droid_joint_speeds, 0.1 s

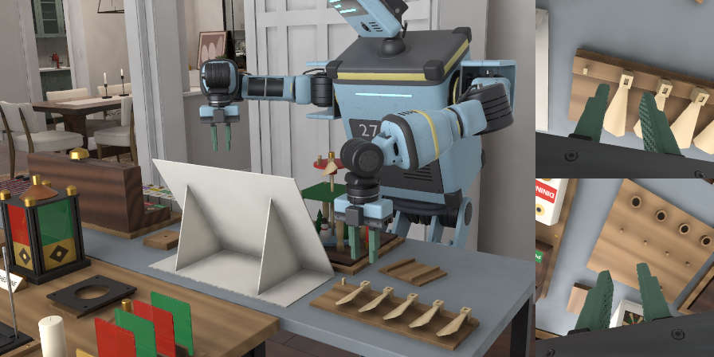R joints 114 80 -78 120 97 -101 3, 390 -400 232, 0 0 -100, -61 79 0, 26. L joints 116 23 -109 61 -78 78 -144, 622 204 96, -4 1 -100, 1 100 1, 32. Torso joints 436. Base. Camera 1658 788 551, -76 -61 -24, -62 78 -4

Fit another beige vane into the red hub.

[0.00, 0.00, 0.00, 0.00, 0.00, 0.00, 0.01, 0.77, -0.17, -0.06, -0.01, -0.18, -0.04, -0.11, -0.12, 0.71, 0.000, 0.000, 0.000, 0.00]
